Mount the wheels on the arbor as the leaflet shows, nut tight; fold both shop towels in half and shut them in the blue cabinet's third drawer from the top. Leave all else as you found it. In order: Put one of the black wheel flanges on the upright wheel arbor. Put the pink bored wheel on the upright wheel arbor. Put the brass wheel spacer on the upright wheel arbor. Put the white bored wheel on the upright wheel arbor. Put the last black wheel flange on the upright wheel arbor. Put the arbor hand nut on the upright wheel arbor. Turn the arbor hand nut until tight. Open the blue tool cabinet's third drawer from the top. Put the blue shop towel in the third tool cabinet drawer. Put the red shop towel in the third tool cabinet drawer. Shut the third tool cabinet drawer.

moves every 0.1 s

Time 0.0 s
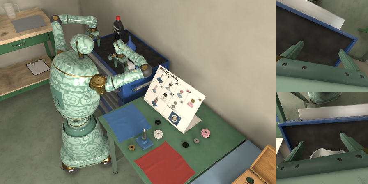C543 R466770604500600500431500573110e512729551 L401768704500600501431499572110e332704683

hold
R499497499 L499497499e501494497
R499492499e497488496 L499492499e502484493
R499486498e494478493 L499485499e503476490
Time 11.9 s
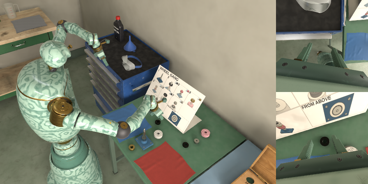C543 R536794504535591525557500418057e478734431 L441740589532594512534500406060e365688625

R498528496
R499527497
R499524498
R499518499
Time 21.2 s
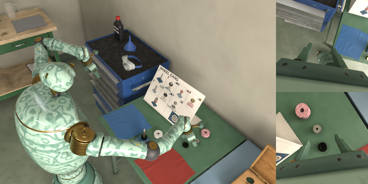C543 R586792455541591512527500404076e516729397 L428740552526594521562500422060e344688562

B494444544
B495443544
B495444543
B495445542
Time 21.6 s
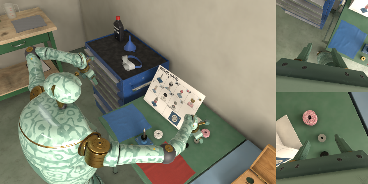C543 R595792461539591517540500408076e534729393 L425740535523594524572500431060e341688533

B495447540
B495450539
B495452537
B495455534
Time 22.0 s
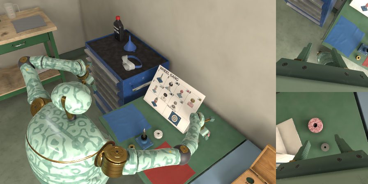C543 R603792466536591522551500414076e550729392 L426740519520594527580500440060e342688508

B496459532
B496463528
B496468525
B497472522
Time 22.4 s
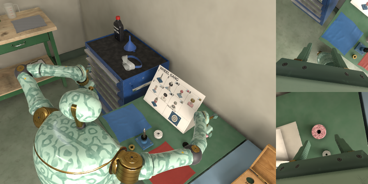C543 R608792471534591525558500419076e563729392 L427740508518594529585500448060e345688489

B497477518
B498482514
B499487510
B499492506
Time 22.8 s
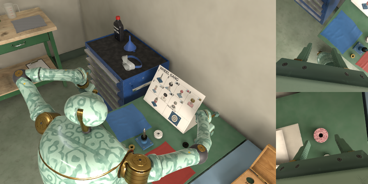C543 R611792474533591526562500421076e569729393 L428740503516594529587500451060e347688480

hold
hold
hold
hold
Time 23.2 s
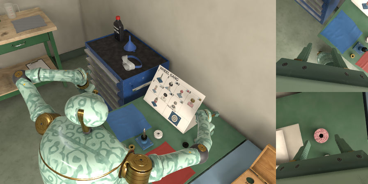C543 R611792474533591526562500422076e569729393 L428740502516594529588500452060e347688479

hold
hold
hold
B500498502
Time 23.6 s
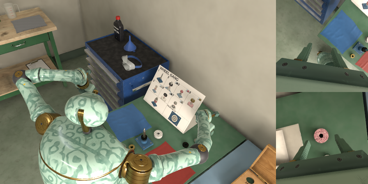C543 R611792474533591526562500422076e569729393 L428740502516594529588500452060e347688479

B498491508
B496481517
B496475523
B496477521
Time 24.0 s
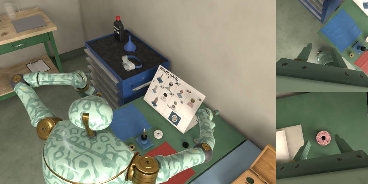C543 R613792478531591528566500425076e574729395 L428740496515594530590500457060e348688470

B497487512
hold
hold
hold
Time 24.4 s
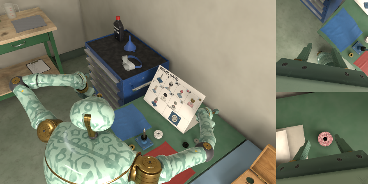C543 R612792479531591528567500426076e576729395 L428740495514594530591500458060e348688466

hold
hold
hold
R502510500
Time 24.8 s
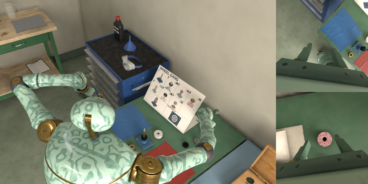C543 R613793479531591529567500426076e576729395 L428740494514594530591500458060e349688466

R504521499
R504524499
R502521499
R501518499
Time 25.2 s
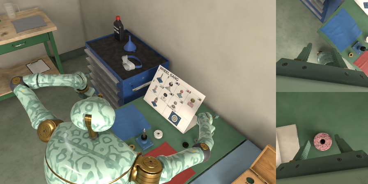C543 R614803479531591528567500426076e574733397 L428740494514594530591500458060e349688466

R499516500
R499509500
hold
hold
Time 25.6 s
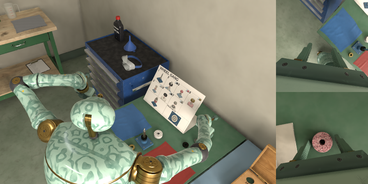C543 R614806479531591529568500426076e572735399 L428740494514594530591500458060e349688466

R500499499500500500469
hold
R500500500
hold
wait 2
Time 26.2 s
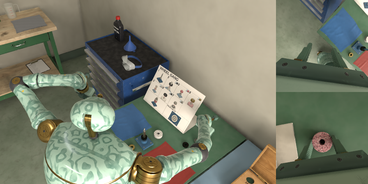C543 R614806479531591529568500426056e572735399 L428740494514594531591500458060e349688466

R499486500
R496473499500498500500
R483469493499493500500
R467472487498487501500
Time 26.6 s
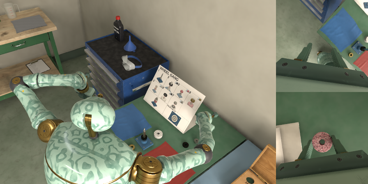C543 R611798478530591530571500429056e576732393 L428740495514594530591500458060e349688466

R458477484497483501500
R455481484497481502500
R453483484497481502500e510489480
R452483485497480501500
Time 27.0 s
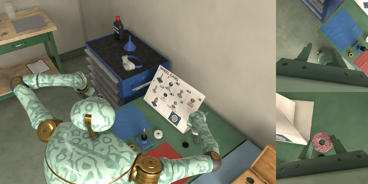C543 R591789471520592533587498451056e582727382 L428740494514594530591500458060e348688466

R452483486498480501500
R452483486498480502500
R452483487499480501500
R451483487499480501500
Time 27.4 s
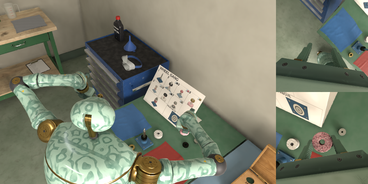C543 R570782465509593535598499479056e584725377 L428740494514594530591500458060e348688466

R451484488499480501500
R450484489500480501500
R450484489501479501500
R450484489501479501500
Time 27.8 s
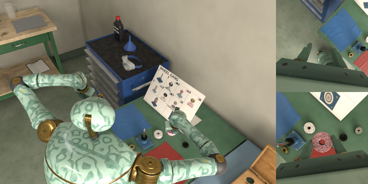C543 R551776460498593536600499506056e585723377 L428740494514594530591500458060e349688466

R450484489501478501500
R449485489502478501500
R451486489503479502500
R454487490503480502500
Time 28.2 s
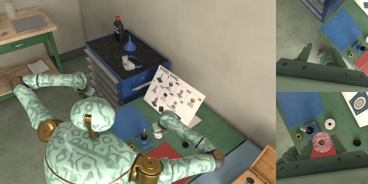C543 R527769455484592536591500541056e583723382 L428740494514594530591500458060e349688466

R463490492502484501500
R475493494502488500500
R487496496
R496498498500498501500
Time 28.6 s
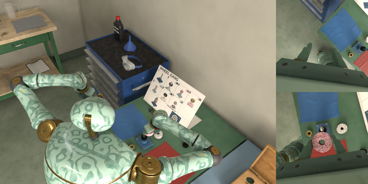C543 R515766452477591535582499557056e582723387 L428740494514594530591500458060e349688466

hold
hold
R493501511
R487502522
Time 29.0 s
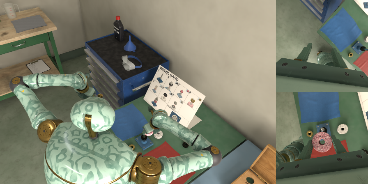C543 R515766453476591534582500557056e581724389 L428740494514594531591500458060e348688466

R487503524
R489503520
R494508510
R498515503
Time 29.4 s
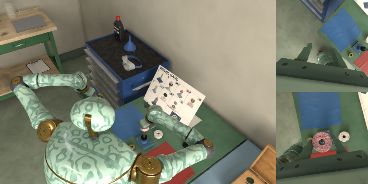C543 R509769463476591534582500557056e576726397 L428740495514594530591500458060e349688466

R500519500
R500519500
R500519499
R500521499
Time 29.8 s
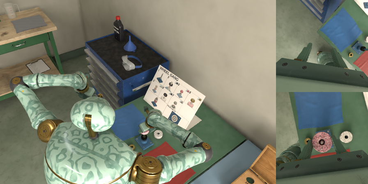C543 R509777463476591534582500557056e575731396 L428740494514594530591500458060e349688466

R501526500
R500527501
R500525501
R500519501501501500516
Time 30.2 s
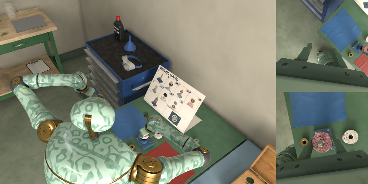C543 R509788463476591534582500557056e574738394 L428740494514594531591500458060e349688466

R500511500
R500503500
hold
hold
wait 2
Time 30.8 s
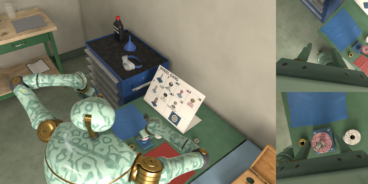C543 R509792463476591535582500557072e573739393 L428740494514594531591500458060e348688466

R501485498
R502469497
R502457495
R502452493499500500500
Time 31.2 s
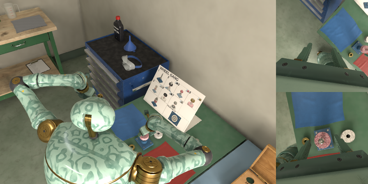C543 R510780462476591535582500557072e576733394 L428740494514594530591500458060e349688466

R497455485495506501500
R489466477491513503485
R480488472486522504500
R473511472483529504500
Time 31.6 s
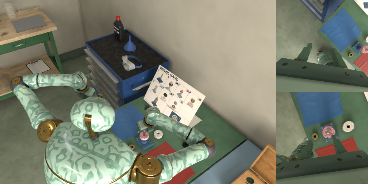C543 R506767453479594528592509538057e577721398 L428740494514594531591500458060e349688466

R471528480485533500500
R473538490489535496500
R477542499493535494500
R482540505497532493500
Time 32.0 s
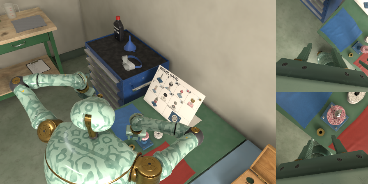C543 R494782448495598519599508486057e564722414 L428740494514594530591500458060e349688466

R488531507500526493500
R492522506501519494500
R496511503501510497500
hold
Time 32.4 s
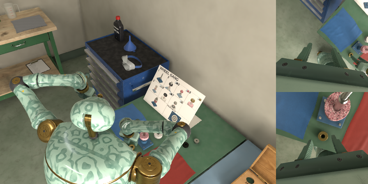C543 R490793451509598519591500458057e553725423 L428740494514594530591500458060e349688466

hold
R501510500
R502521500
R502524500
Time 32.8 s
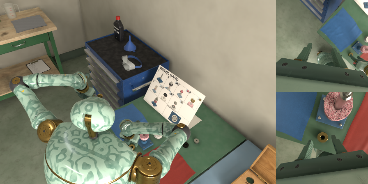C543 R491796451509598519591500458057e553729422 L428740494514594531591500458060e349688466

R501522500
R501519500
R500516500
R500508500
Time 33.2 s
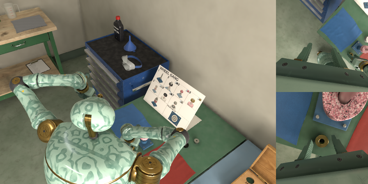C543 R491806451509598519591500458057e553735420 L428740494514594530591500458060e349688466

R500502499
hold
R500500499500500500470
hold
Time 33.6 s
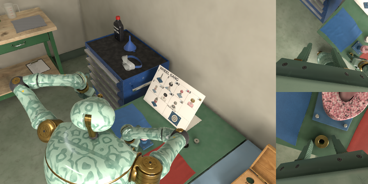C543 R491807451509598519591500458048e553735420 L428740494514594530591500458060e349688466

R500499500
hold
hold
hold
R500485499500500501500
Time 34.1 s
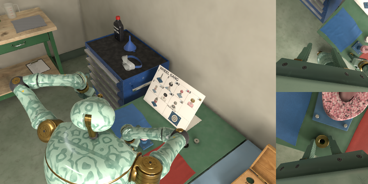C543 R491806451509598518591500458039e553735420 L428740494514594530591500458060e349688466

R501470499
R506459497497498504500
R512454495494496507500
R516451496494495507500
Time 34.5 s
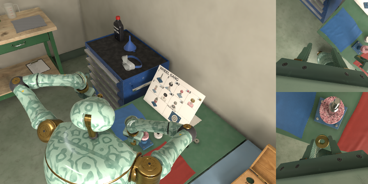C543 R495788449501599514592505461039e560724418 L428740494514594530591500458060e348688466

R517451499496495505500
R519454503499496501500
R522459508503496496500
R522470511506496493500
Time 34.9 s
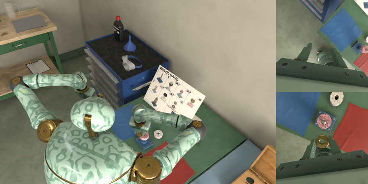C543 R504769452501599516594504467039e567710413 L428740494514594530591500458060e348688466

R519482511506497493500
R511492506504498495500
R504497502
hold
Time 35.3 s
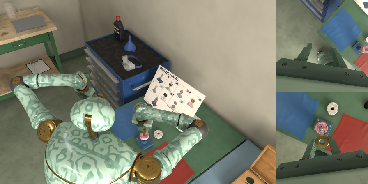C543 R508766454506598520595500470039e568707411 L428740494514594530591500458060e348688466

hold
R502502509
R505505517
R505505518
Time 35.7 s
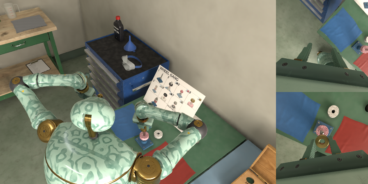C543 R509768459506598520595500470039e568708412 L428740494514594530591500458060e349688466

R504505515
R503510508
R501517502
R500520500e500519499
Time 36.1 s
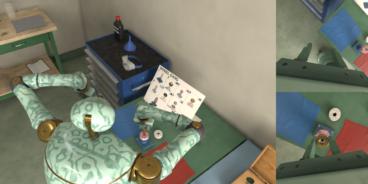C543 R510774462506598520595500470039e567712413 L428740494514594530591500458060e349688466

R500520499
R500521499
R500523500
R500522500
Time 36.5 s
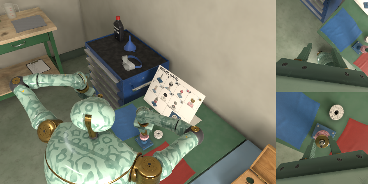C543 R510784462506598520595500470039e566720412 L428740494514594531591500458060e349688466

R499519500501500500515
R500511500
hold
R500500499
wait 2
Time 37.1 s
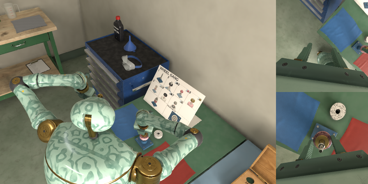C543 R510788462506598521595500470054e566724412 L428740494514594530591500458060e348688466

R499485498
R498469496
R498457495499501501500
R501456497499503502522
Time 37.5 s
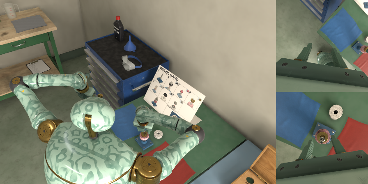C543 R510776461506598520595501469054e567716412 L428740494514594530591500458060e349688466

R510480510498511506500
R520511522497521510500
R528529524495525510500
R532535519493526508500
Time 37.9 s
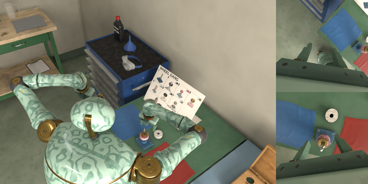C543 R516775467500599516586509449076e569717410 L428740494514594530591500458060e348688466

R534536515491524504500
R533533514491521500500
R527526512492516499500
R519518509495511499500
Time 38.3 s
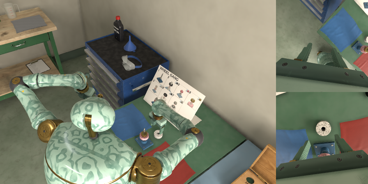C543 R531791475498600501561502421076e566723412 L428740494514594531591500458060e349688466

R510509504498506499500
hold
hold
hold
